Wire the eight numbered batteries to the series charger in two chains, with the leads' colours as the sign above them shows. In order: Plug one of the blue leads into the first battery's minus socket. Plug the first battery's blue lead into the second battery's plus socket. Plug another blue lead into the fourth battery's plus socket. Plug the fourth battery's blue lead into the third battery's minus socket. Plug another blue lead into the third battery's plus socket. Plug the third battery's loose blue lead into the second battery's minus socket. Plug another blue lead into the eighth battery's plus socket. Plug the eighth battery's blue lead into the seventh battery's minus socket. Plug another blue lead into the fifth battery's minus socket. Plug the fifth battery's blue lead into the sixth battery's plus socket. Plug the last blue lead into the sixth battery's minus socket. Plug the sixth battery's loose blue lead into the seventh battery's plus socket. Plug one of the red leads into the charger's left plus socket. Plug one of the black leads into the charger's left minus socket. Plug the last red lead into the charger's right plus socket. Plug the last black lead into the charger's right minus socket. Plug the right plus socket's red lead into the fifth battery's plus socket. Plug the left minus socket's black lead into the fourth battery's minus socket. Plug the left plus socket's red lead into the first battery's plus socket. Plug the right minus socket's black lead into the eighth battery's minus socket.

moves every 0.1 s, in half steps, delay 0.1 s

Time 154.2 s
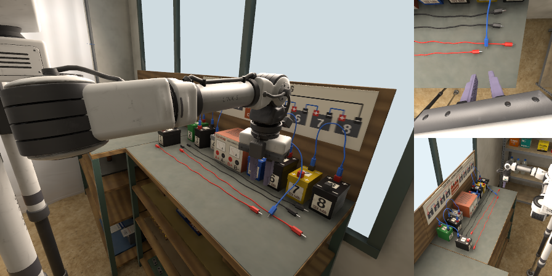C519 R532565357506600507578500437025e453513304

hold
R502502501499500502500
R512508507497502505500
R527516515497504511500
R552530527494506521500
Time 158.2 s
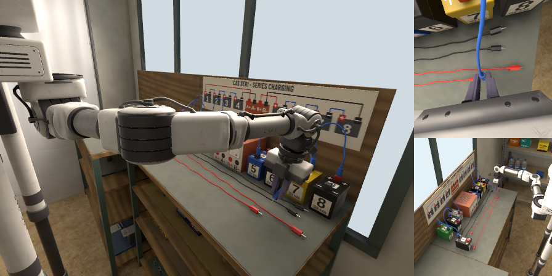C519 R551583369495599512567513427013e473523323

R527448521517506472500
R533452526519506472500
R535456527519506472500e481498478
R538458529517504472500e488496487
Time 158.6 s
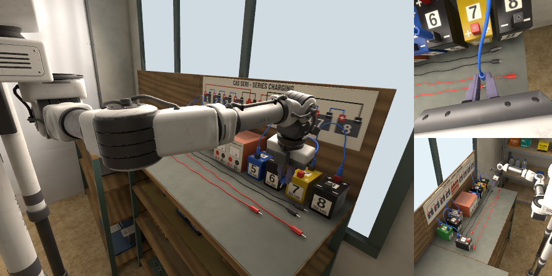C519 R556572373516596524566508425013e468522317

R541462532516504470500
R544466535518504470500
R544472537518504470500
R546478537516502470500
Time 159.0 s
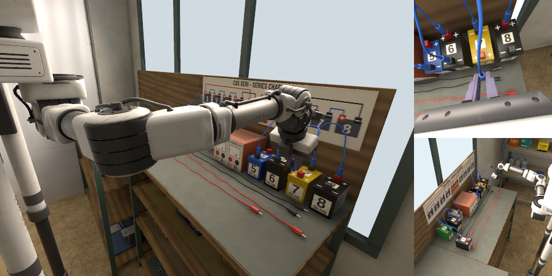C519 R565564380536587535565504424013e466523314

R546488537517502472500e505524503
R544498535516502475500
R533506526511502480500
R520508517508502485500
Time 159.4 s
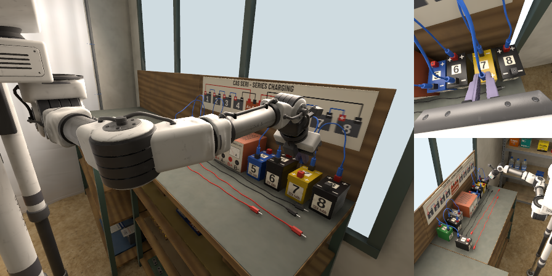C519 R574563387551574543564500423013e467528315

R509506508
R502504501501500498500
hold
hold
R499508498
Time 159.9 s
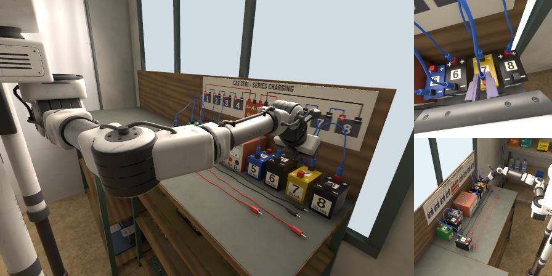C519 R576564389555571544563499423013e467531315

R499516496501500502500
R499520496
R501518498
R500518500
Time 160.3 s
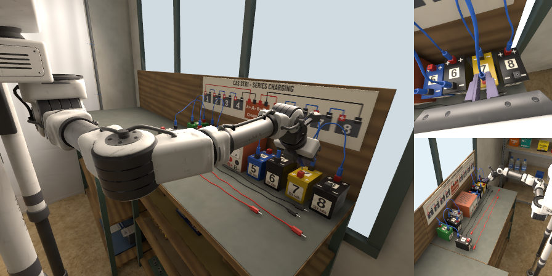C519 R576566388554571545563500423013e467533315

R500516500
R500510500
hold
R500506500
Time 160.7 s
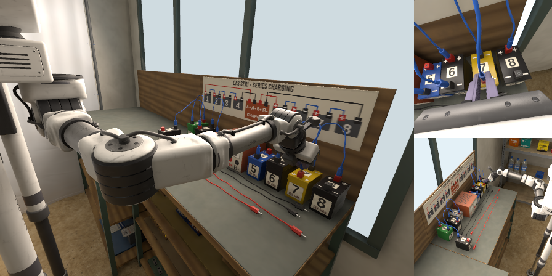C519 R576569388555571545563500423013e466535315

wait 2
R500512500e500494500
R502520499
R502526501
R505528503
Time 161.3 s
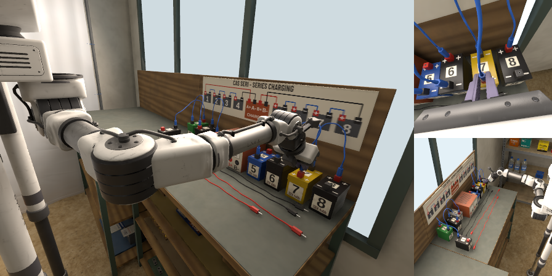C519 R576570388555571545563500423013e466534314

R505528503
R505522503
R502508499
R499498498
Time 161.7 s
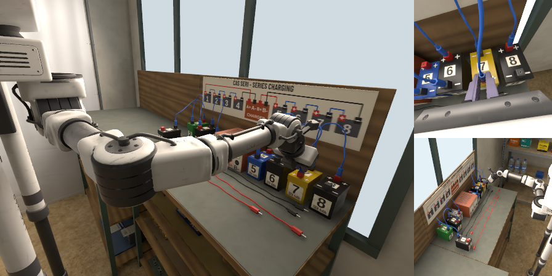C519 R576571388555570545563500423013e466536314

R499496498
hold
hold
R499496498500500500512
